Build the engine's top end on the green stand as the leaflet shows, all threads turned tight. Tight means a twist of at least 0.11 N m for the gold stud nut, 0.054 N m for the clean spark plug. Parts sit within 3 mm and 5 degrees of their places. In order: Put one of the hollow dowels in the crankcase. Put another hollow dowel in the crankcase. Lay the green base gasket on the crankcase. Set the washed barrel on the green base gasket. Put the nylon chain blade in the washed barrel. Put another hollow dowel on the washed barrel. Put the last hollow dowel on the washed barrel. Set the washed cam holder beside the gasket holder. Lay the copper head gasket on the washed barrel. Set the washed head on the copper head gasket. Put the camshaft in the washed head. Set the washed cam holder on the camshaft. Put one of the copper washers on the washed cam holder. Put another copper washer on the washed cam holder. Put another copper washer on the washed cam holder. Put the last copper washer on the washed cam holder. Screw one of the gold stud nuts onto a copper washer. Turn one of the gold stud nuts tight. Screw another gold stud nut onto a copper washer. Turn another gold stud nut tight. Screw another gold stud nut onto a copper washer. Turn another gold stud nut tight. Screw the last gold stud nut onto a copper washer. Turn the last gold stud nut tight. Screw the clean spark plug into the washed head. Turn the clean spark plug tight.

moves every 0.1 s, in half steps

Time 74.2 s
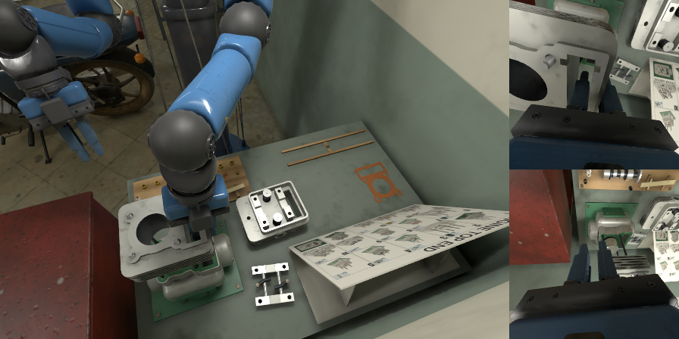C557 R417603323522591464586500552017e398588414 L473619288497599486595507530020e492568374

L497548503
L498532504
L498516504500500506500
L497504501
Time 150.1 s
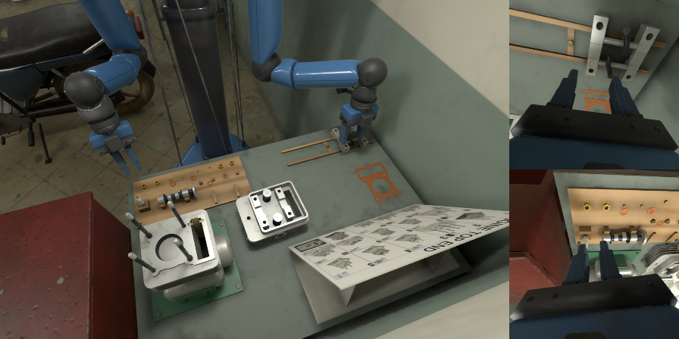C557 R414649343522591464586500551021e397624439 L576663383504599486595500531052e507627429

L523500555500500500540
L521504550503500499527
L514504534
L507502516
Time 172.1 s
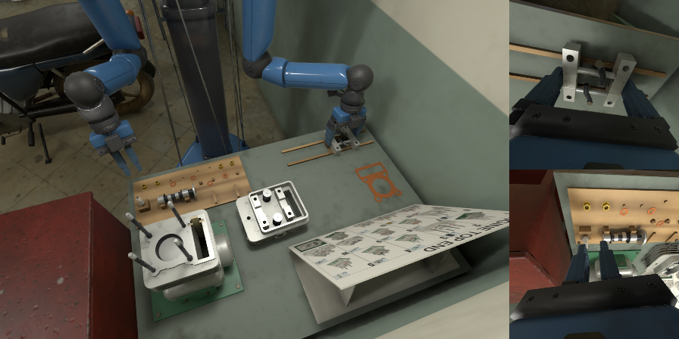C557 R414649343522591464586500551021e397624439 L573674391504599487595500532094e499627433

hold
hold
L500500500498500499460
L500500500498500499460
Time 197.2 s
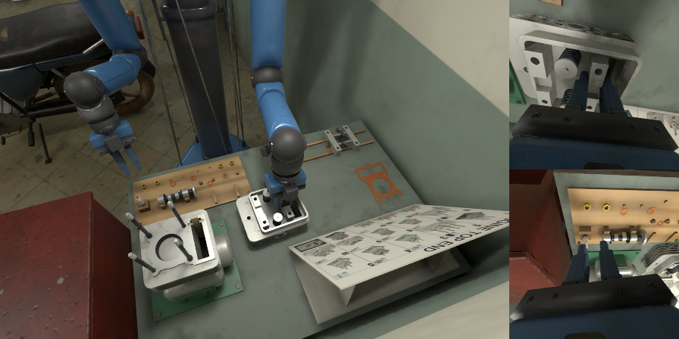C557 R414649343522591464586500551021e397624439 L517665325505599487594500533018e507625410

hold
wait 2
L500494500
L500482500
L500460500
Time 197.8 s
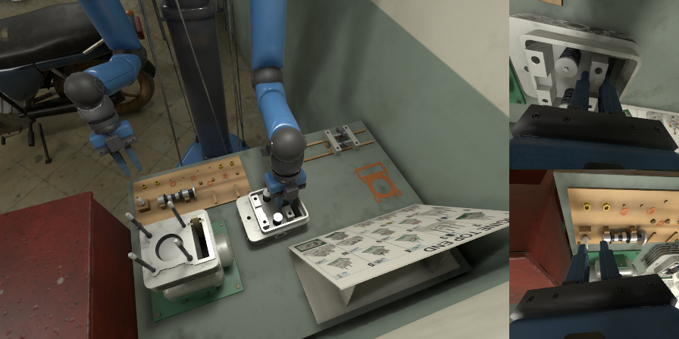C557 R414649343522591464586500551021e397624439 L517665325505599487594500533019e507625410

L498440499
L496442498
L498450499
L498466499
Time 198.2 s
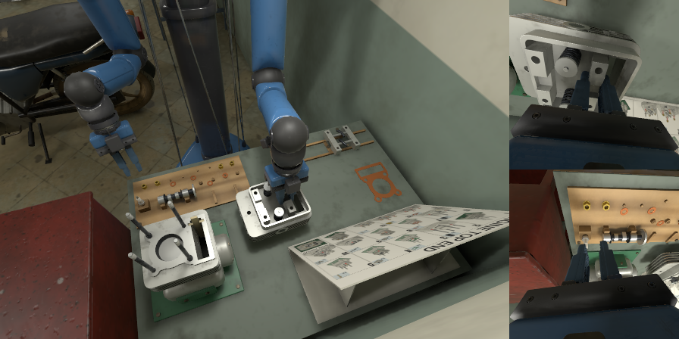C557 R414649343522591464586500551021e397624439 L518655325506599488594498533019e507624407

hold
hold
hold
hold
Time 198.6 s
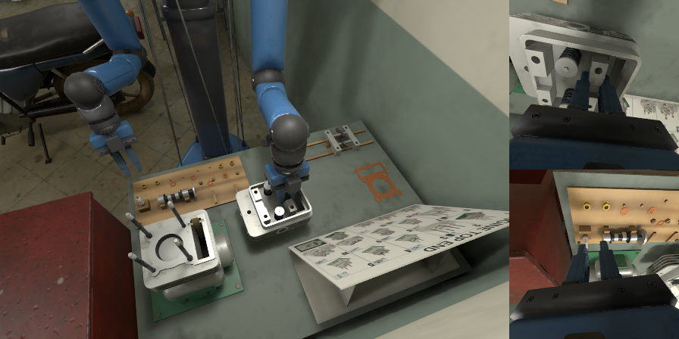C557 R414649343522591464586500551021e397624439 L518654325506599488594498533019e507624407

L497488503496500505500
L496490498
L492494493
L485498483497502503500
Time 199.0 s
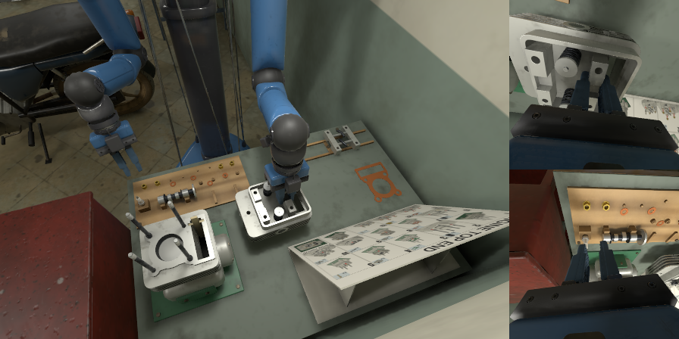C557 R414649343522591464586500551021e397624439 L517655324505599487594499533019e507624406

L478502474
L476504473498502506500
L480504479
L487510488497502503500
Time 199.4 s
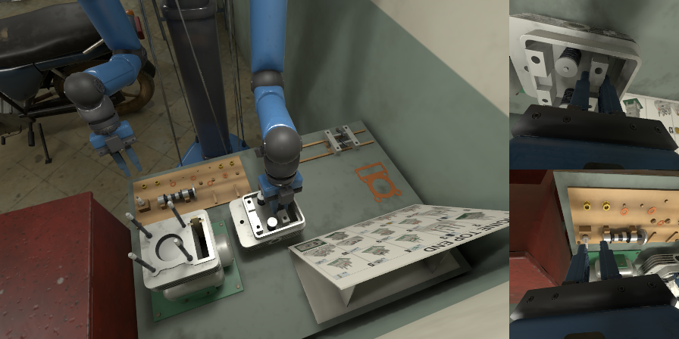C557 R414649343522591464586500551021e397624439 L513658318504599487595500532019e506623403

L493514495497502503500
L497516501
L498512504
L499504502
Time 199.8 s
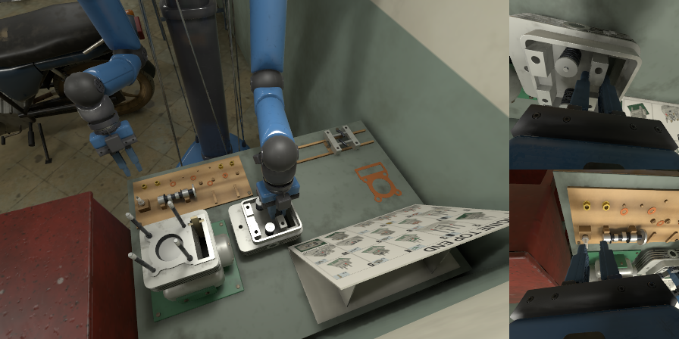C557 R414649343522591464586500551021e397624439 L512663317504599487595500531019e506623403

L499500502
L497496501
hold
hold
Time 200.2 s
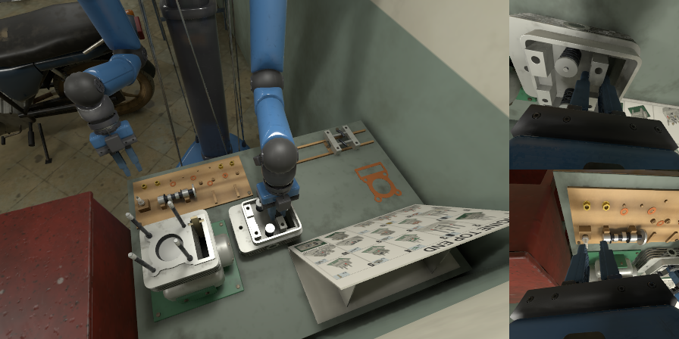C557 R414649343522591464586500552021e397624439 L512665317504599486595500531019e506623404

L499500502500500500511
hold
hold
hold
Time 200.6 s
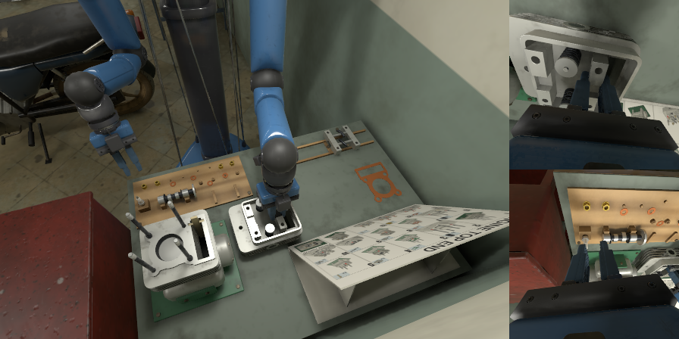C557 R414649343522591464586500551021e397623439 L512665317504599486595500531019e506623403

hold
L499502502
hold
hold
hold
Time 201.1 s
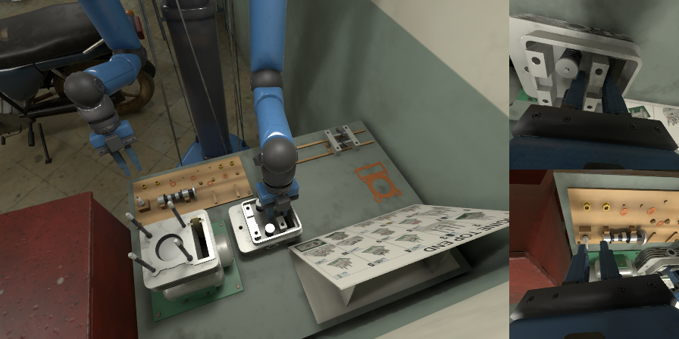C557 R414649343522591464586500551021e397624439 L512665317504599486595500531030e506623403

L499484502
L499468502
L500456500
L502452501500498500500
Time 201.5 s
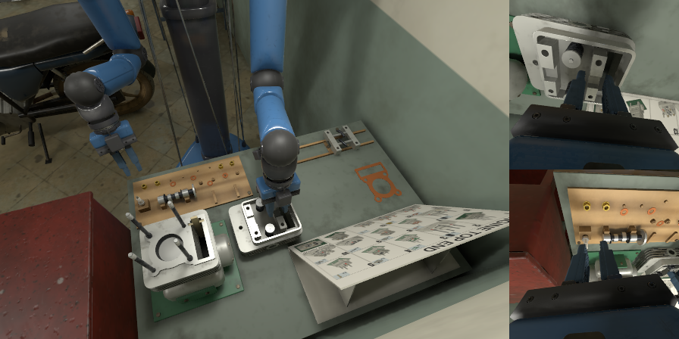C557 R414649343522591464586500551021e397624439 L512657318504599486595500531030e506623402

L513462505501494503500
L528478511500486504500
L546490521500476504500
L562498527502468505500
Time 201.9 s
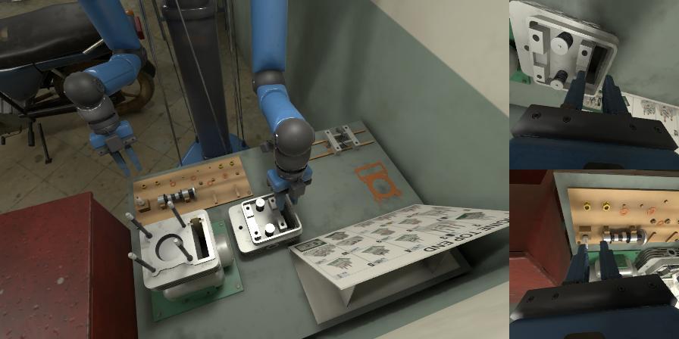C557 R414649343522591464586500552021e397624439 L518653320503599487591503541030e508623402

L570502530504464506500
L572506531502464505500
L572510531503462503500
L572512531503462503500
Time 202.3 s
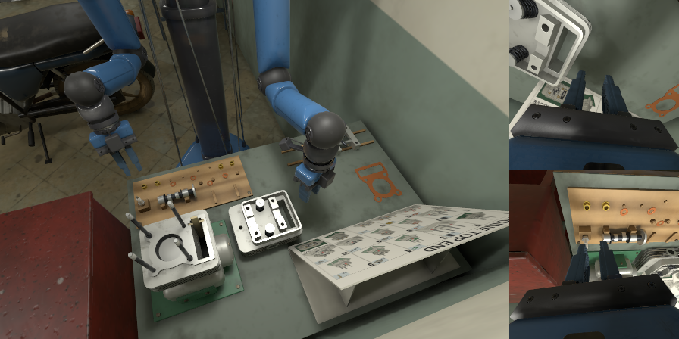C557 R414649343522591464586500552021e397624439 L536655328502599490573505568030e512623405

L570512530504462502500
L569514532504462502500
L570516530504464502500
L570518530502464501500
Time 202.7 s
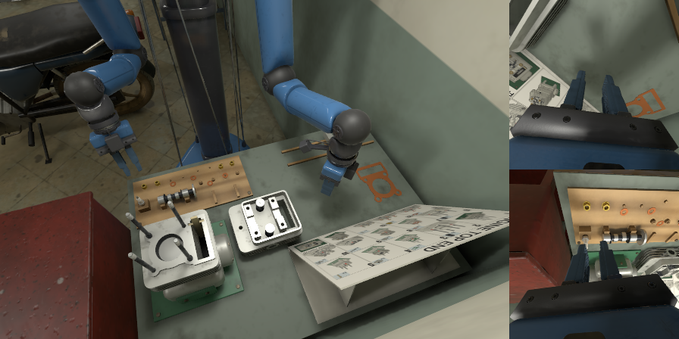C557 R414649343522591464586500552021e397624439 L549658334503600493554505584030e516623407

L570518530502462501500
L569518532504462502500
L569518532504462502500
L569520532502462501500
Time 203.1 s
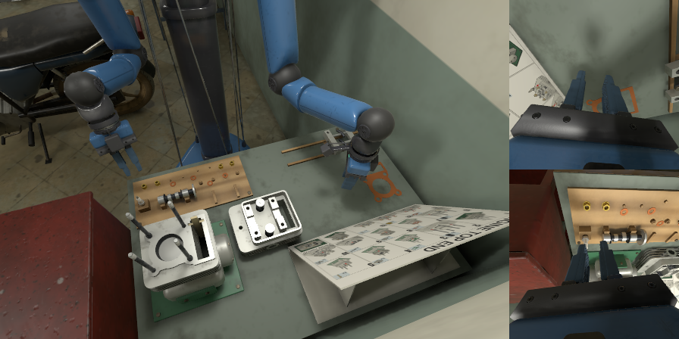C557 R414649343522591464586500552021e397624439 L567663343503600496523503597030e520623408

L569520532501464503500
L569518532501464503500
L571518533502462501500
L569518532502462501500
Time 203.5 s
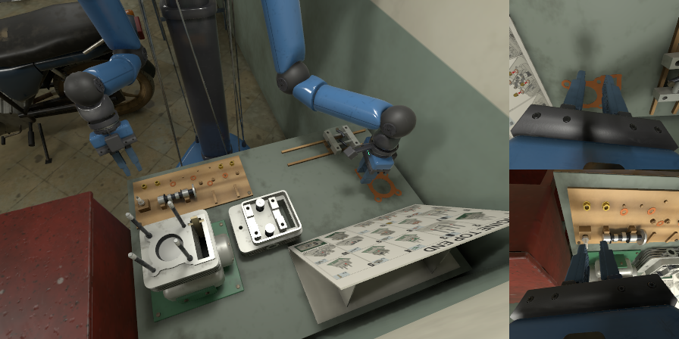C557 R414649343522591464586500552021e397624439 L582667350501600498494502600030e526622408

L567518532501464503500
L564518528504466502500
L549512522504474502500
L531508515502484501500
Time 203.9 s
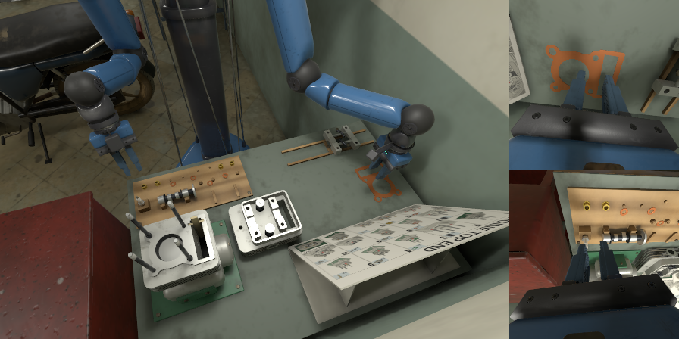C557 R414649343522591464586500552021e397624439 L595671356500600500471500596030e533619407

L514502508501492498500
hold
hold
L500500500500500500500
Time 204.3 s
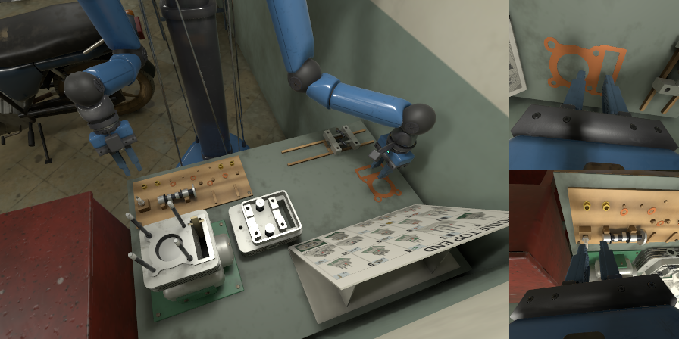C557 R414649343522591464586500551021e397624439 L596671356500600500469500595030e534619407

hold
L500502500
L500510500
L501522498
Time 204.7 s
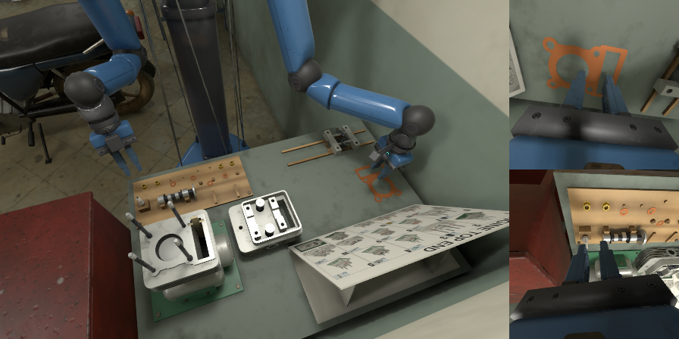C557 R414649343522591464586500551021e397624439 L596673356500600500469500595030e534619407

L501528498499500502500
L500526500
L502522501
L502516501
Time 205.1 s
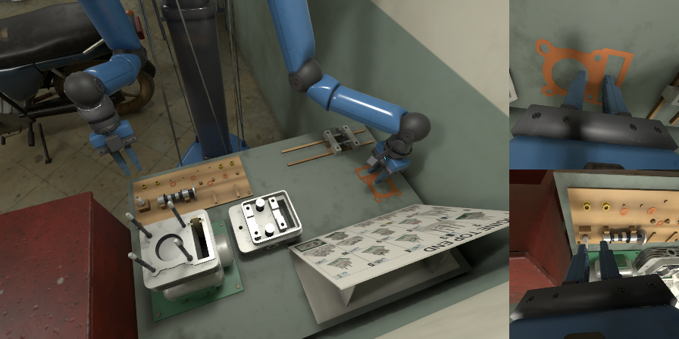C557 R414649343522591464586500551021e397624439 L596678356499600500469500595030e534619406

L500508500
hold
hold
L500504500500500500493
hold
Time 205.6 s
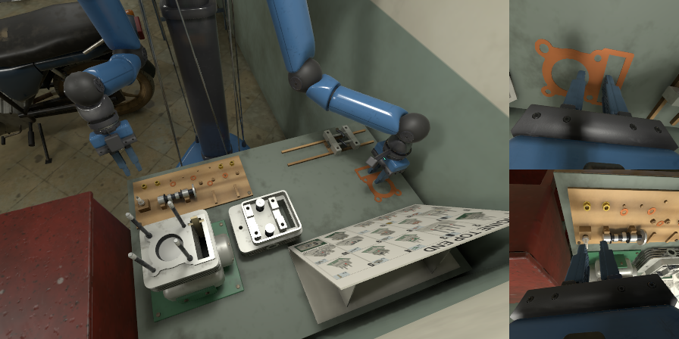C557 R414649343522591464586500551021e397624439 L596678356500600500469500595030e534619406

hold
hold
L500504500500500500497
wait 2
L483504500500494500500
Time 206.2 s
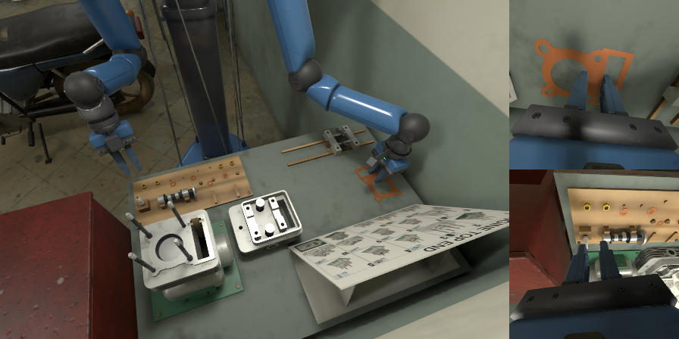C557 R414649343522591464586500551021e397624439 L596678356500600500469500595024e534619406

L465504496500490500500
L446504495500486500500
L434504493500480500500
L429504493500478500500
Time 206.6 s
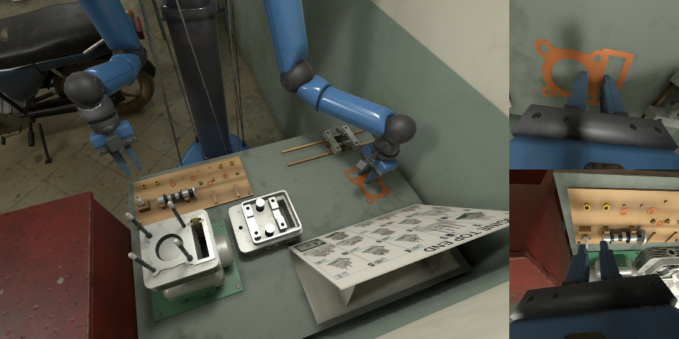C557 R414649343522591464586500551021e397624439 L585678355500600500459500591024e527622409

L429504495500480500500
L429504495500480500500
L429504493499480502500
L429504493499478502500
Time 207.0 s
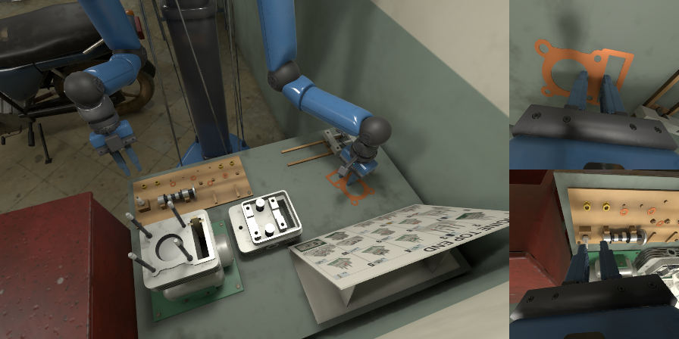C557 R414649343522591464586500551021e397624439 L572678353500600500447500585024e519624414

L428504492500478500500
L427504494500480500500
L429504495500480500500
L429504495500478500500
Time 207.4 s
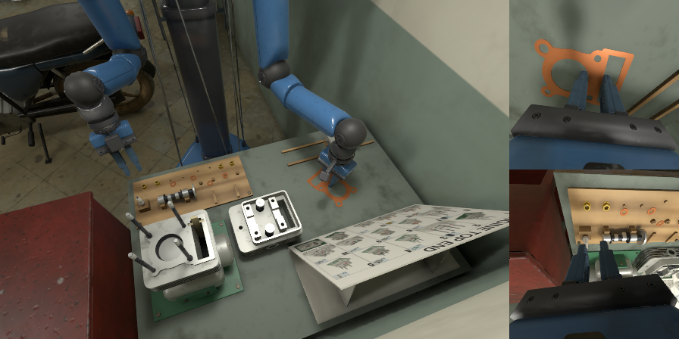C557 R414649343522591464586500551021e397624439 L556678352500600500434500575024e512626419

L429504493500478500500
L429504493500480500500
L429504493500480500500
L431504496500480500500
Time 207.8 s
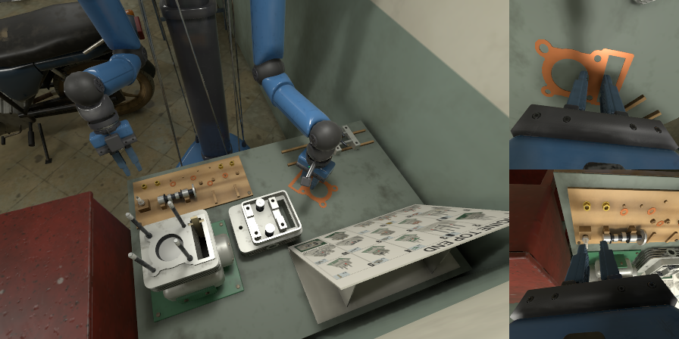C557 R414649343522591464586500551021e397624439 L539678350500600500421500562024e508627423

L435504495500482500500
L445504502500486500500
L455504510
L462504515500498500500
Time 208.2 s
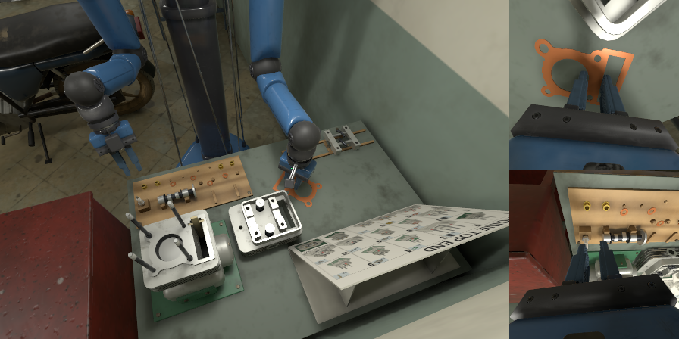C557 R414649343522591464586500551021e397624439 L527678350500600500416500554024e506627427

L463504517
L461504521
L461504523500500500500
L462504530
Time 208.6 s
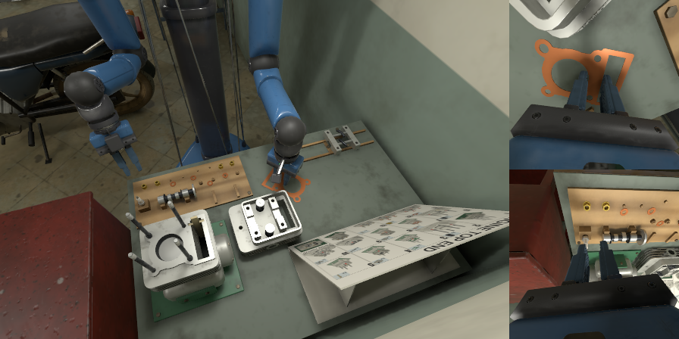C557 R414649343522591464586500551021e397624439 L518678354500600500415500553024e505627432

L463504537500502500500
L471504534500508500500
L480504528500516500500
L487504523500522500500
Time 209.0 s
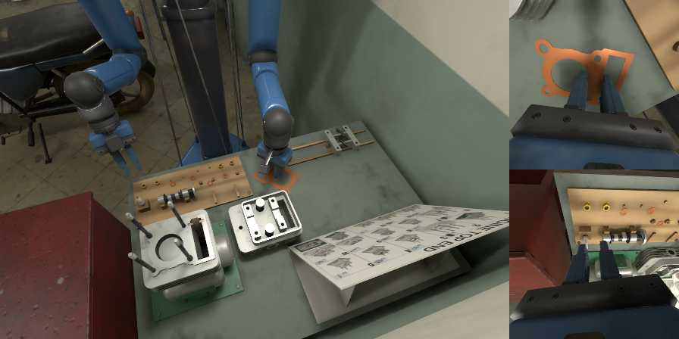C557 R414649343522591464586500551021e397624439 L512678361500600500419500558024e504626440

L489504517500524500500
L490504513500524500500
L492504514500524500500
L491504516500524500500
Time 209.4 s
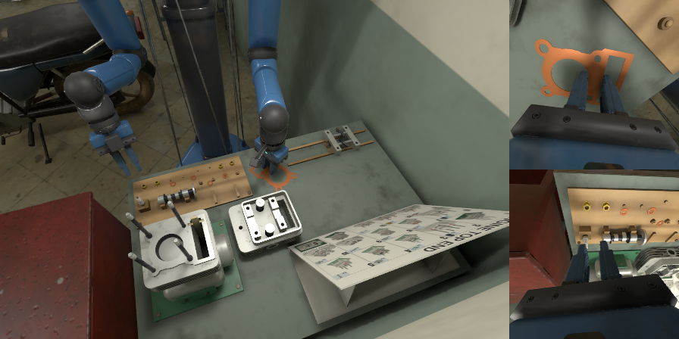C557 R414649343522591464586500551021e397624439 L510678364500600500430500572024e504626444

L491504516500526500500
L490504520500524500500
L487504527500522500500
L481504542500518500500
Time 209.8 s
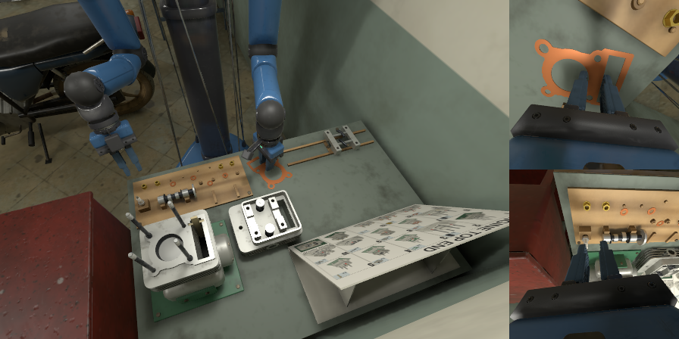C557 R414649343522591464586500551021e397624439 L507678369500600500444500583024e505625448

L476504555500516500500
L473504560500516500500
L474504559500514500500
L480504548500510500500
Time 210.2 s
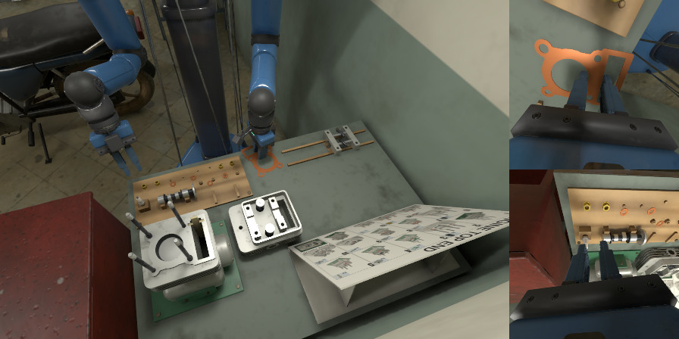C557 R414649343522591464586500552021e397624439 L501678381500600500454500589024e507622460

L488504534500506500500
L494504519
L498504506
hold
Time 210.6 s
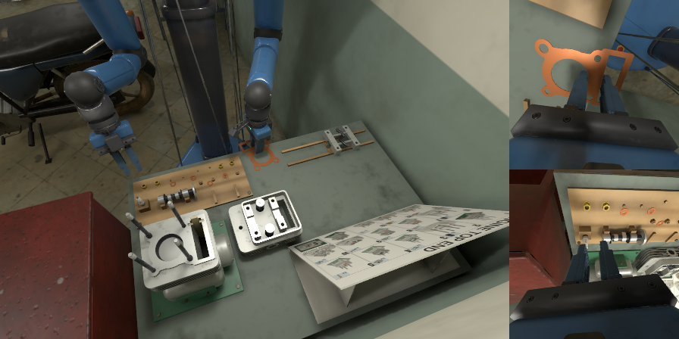C557 R414649343522591464586500551021e397624439 L500678385500600500456500590024e509620465

hold
L500504500500500500506
hold
hold
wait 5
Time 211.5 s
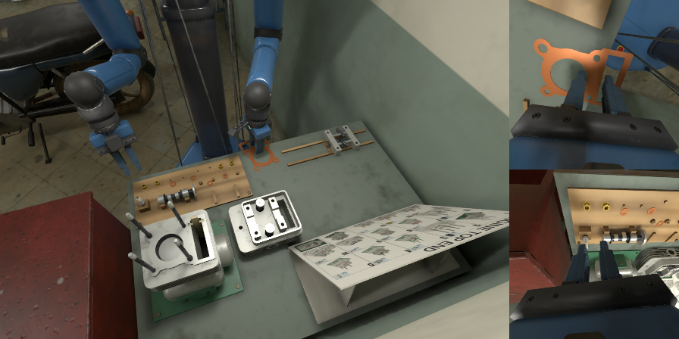C557 R414649343522591464586500551021e397624439 L499678386500600500456500590029e510620465

L500492500
L498480506
L491476522
L483478536
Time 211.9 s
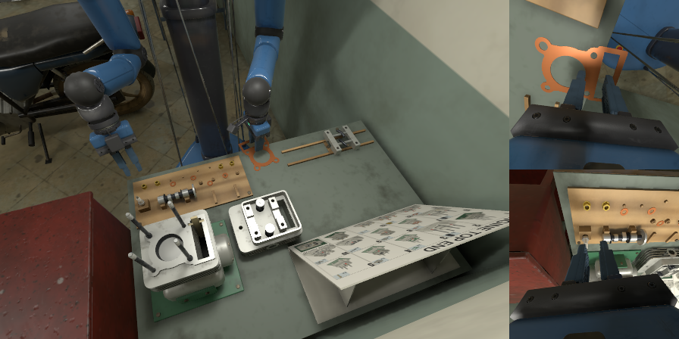C557 R414649343522591464586500551021e397624439 L499676387500600500456501590030e511619467

L487486527
hold
hold
hold
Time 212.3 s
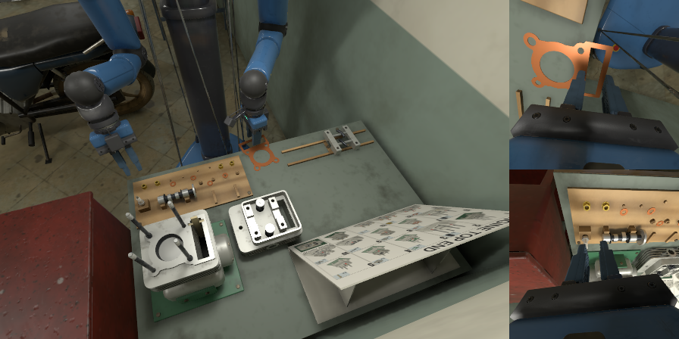C557 R414649343522591464586500551021e397624439 L497673391500600500456501590030e514618469

hold
L494494515500500500489
L488488525
L492490519
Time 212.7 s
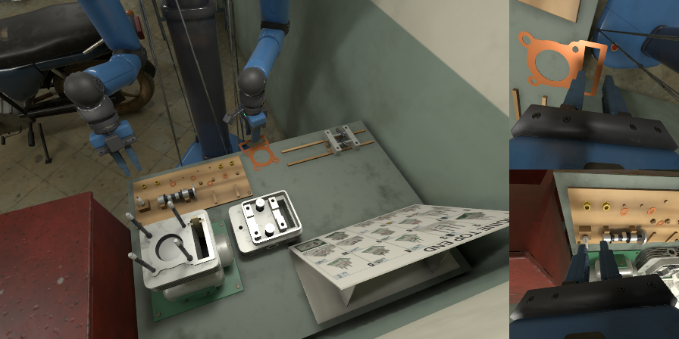C557 R414649343522591464586500551021e397624439 L495672394500600500456500590030e516616471

L498496506
hold
hold
hold
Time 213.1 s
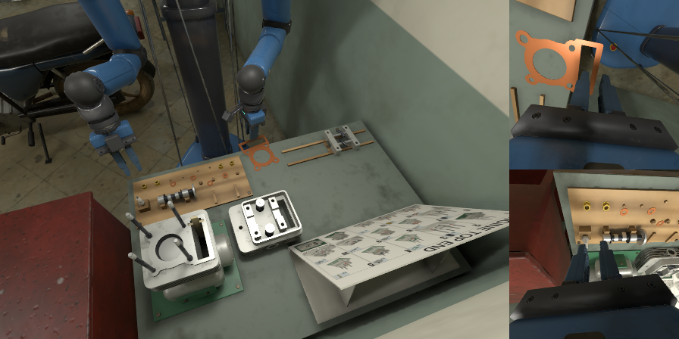C557 R414649343522591464586500551021e397624439 L495672394500600500456500590019e517616471

hold
L499510502
L500522500502500501500
L500526500
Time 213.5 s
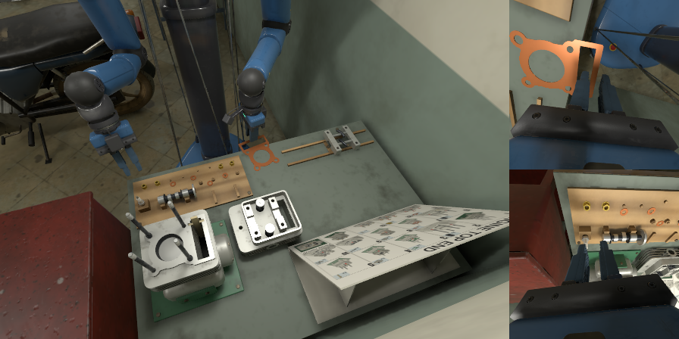C557 R414649343522591464586500551021e397624439 L495675395500600500456500590019e517616471

L498524499
L500520500
L500516500
L500508500
